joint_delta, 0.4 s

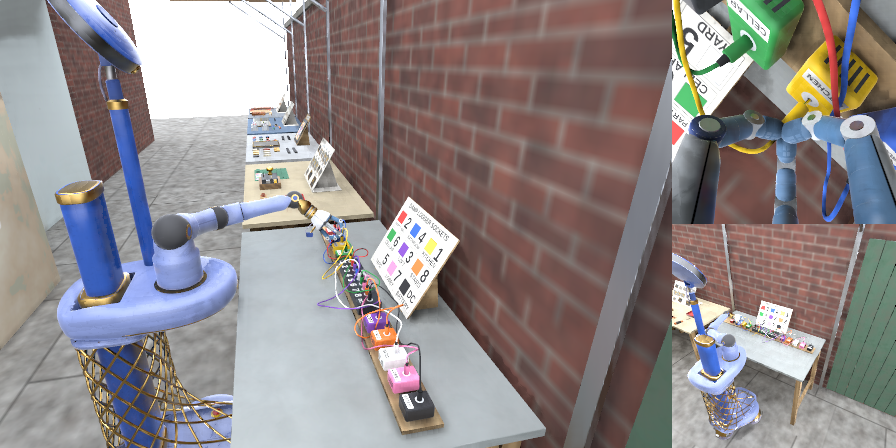R joints -80 106 -101 75 -102 -51 105, 655 319 927, 74 -29 -60, 11 94 -32, 0, tips 0 -9 133, 6 3 130, -7 6 134. Torso joints 578. Base. Camera 344 -1199 1618, 17 91 -38, 98 -19 -2

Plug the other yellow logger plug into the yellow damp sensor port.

R499490539490466530520501t500514489i487493489m518487482 T499 B500500500
